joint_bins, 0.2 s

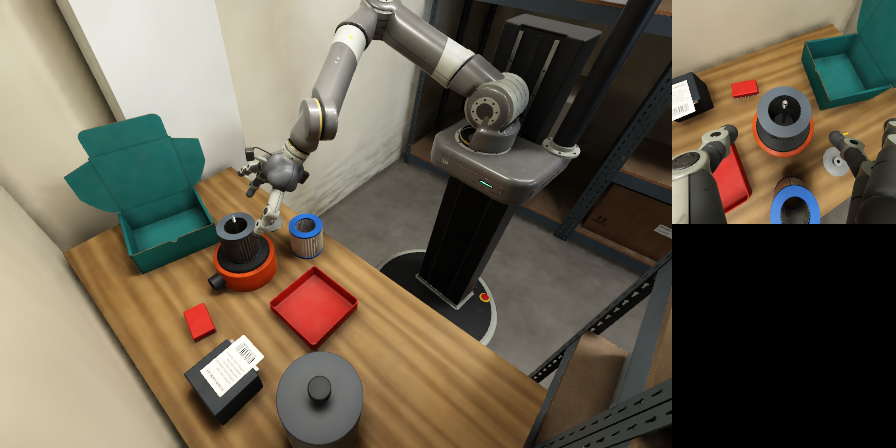R joints 84 68 80 120 83 -63 2, 636 -257 229, 57 -25 -78, -41 -91 -1, 125, tips 0 -75 176, 30 125 157, 0 73 178, -30 124 157. Torso joints 838. Base. Camera 885 342 811, -46 -52 -72, -76 65 1

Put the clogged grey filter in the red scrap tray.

120 134 120 120 120 129 128 210 128 128 128 128 128 128 128 128 128 128 128 128 128 128 128 128
